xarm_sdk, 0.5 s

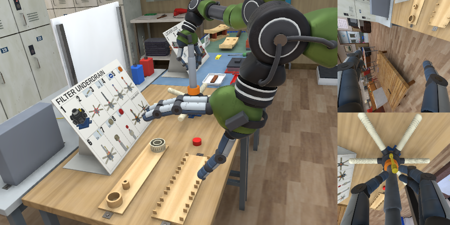R 456 -535 204, -11 12 -99, -89 -46 4, 20, tips 0 -19 146, 12 18 147, -12 18 146. L 356 223 316, 83 1 -56, -56 0 -83, 126, tips 0 75 145, 12 -74 147, -12 -74 147. Base. Camera 257 630 590, 24 -86 -45, -97 -22 -10
right.set_servo_cartesian([456.3, -535.4, 203.9, 177.6, 8.7, -63.1])
right.set_gripper_position(136)
right.move_thumb(0.0, -19.1, 145.5)
right.move_index(11.5, 18.5, 146.8)
right.move_middle(-11.5, 18.0, 146.3)
left.set_servo_cartesian([355.9, 223.4, 315.8, -124.0, 0.2, -89.7])
left.set_gripper_position(850)
left.move_thumb(0.0, 75.2, 145.4)
left.move_index(11.5, -74.0, 146.6)
left.move_middle(-11.5, -74.0, 146.6)
base.move(0.0, 0.0, 0.0)

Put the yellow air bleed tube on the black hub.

right.set_servo_cartesian([455.6, -536.2, 187.6, 177.5, 8.7, -63.2])
right.set_gripper_position(137)
right.move_thumb(0.0, -19.9, 145.5)
right.move_index(11.5, 18.3, 146.8)
right.move_middle(-11.5, 17.9, 146.3)
left.set_servo_cartesian([356.1, 223.3, 315.7, -124.0, 0.2, -89.7])
left.move_index(11.5, -74.1, 146.5)
left.move_middle(-11.5, -74.1, 146.5)
